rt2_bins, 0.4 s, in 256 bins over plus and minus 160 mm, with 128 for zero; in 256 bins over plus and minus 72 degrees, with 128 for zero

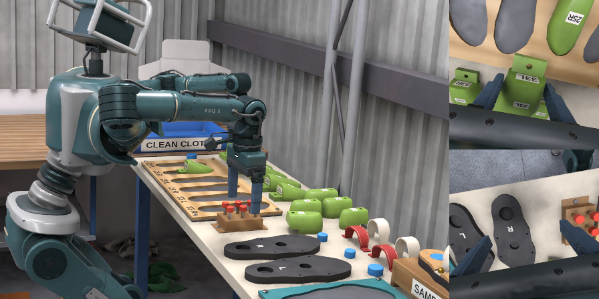R 250 -481 115, 1 0 -100, 1 100 0, 110. L 471 33 88, 1 0 -100, 7 100 0, 64. Base. Camera -469 -1900 633, 41 88 -24, 91 -41 5

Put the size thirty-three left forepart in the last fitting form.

0 128 128 128 128 128 128 0 89 63 128 128 128 128 129 128 128 128
